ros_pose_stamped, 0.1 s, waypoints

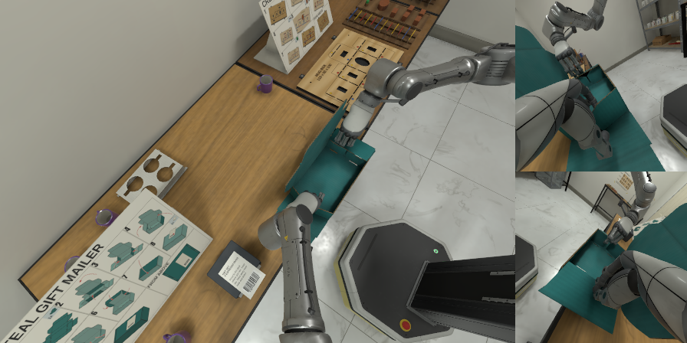R 550 -126 818, 2 -1 -100, 4 100 -1, 0, tips 18 45 133, 25 53 133, 6 55 133, -11 61 132. L 525 141 764, -14 -23 -96, 2 97 -23, 29, tips 15 -19 122, 16 -82 123, 7 -47 79, -11 -43 71. Base. Camera 528 392 1548, 27 -31 -91, -81 -58 -4
right_pose: {position: {x: 0.5500, y: -0.1258, z: 0.8178}, orientation: {x: 0.020, y: 1.000, z: -0.004, w: 0.008}}
right_gripper: {position: 0.0000}
right_thumb: {thumb_x: 0.0177, thumb_y: 0.0451, thumb_z: 0.1335}
right_index: {index_x: 0.0250, index_y: 0.0527, index_z: 0.1325}
right_middle: {middle_x: 0.0065, middle_y: 0.0545, middle_z: 0.1334}
right_ring: {ring_x: -0.0113, ring_y: 0.0613, ring_z: 0.1320}
left_pose: {position: {x: 0.5250, y: 0.1412, z: 0.7636}, orientation: {x: -0.018, y: -0.990, z: 0.117, w: 0.071}}
left_gripper: {position: 0.0291}
left_thumb: {thumb_x: 0.0146, thumb_y: -0.0192, thumb_z: 0.1217}
left_index: {index_x: 0.0164, index_y: -0.0822, index_z: 0.1233}
left_middle: {middle_x: 0.0068, middle_y: -0.0467, middle_z: 0.0794}
left_ring: {ring_x: -0.0114, ring_y: -0.0427, ring_z: 0.0706}
base: {forward: 0.0000, left: 0.0000, turn_left: 0.000}

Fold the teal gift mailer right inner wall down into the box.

right_pose: {position: {x: 0.5500, y: -0.1258, z: 0.8278}, orientation: {x: 0.016, y: 1.000, z: -0.004, w: 0.012}}
right_gripper: {position: 0.0487}
right_thumb: {thumb_x: 0.0127, thumb_y: 0.0173, thumb_z: 0.1344}
right_index: {index_x: 0.0251, index_y: 0.0863, index_z: 0.1356}
right_middle: {middle_x: 0.0065, middle_y: 0.0835, middle_z: 0.1354}
right_ring: {ring_x: -0.0113, ring_y: 0.0882, ring_z: 0.1319}
left_pose: {position: {x: 0.5238, y: 0.1428, z: 0.7556}, orientation: {x: -0.017, y: -0.990, z: 0.115, w: 0.079}}
left_gripper: {position: 0.0297}
left_thumb: {thumb_x: 0.0146, thumb_y: -0.0191, thumb_z: 0.1217}
left_index: {index_x: 0.0163, index_y: -0.0831, index_z: 0.1233}
left_middle: {middle_x: 0.0067, middle_y: -0.0472, middle_z: 0.0819}
left_ring: {ring_x: -0.0114, ring_y: -0.0424, ring_z: 0.0720}
base: {forward: -0.0005, left: -0.0005, turn_left: 0.000}
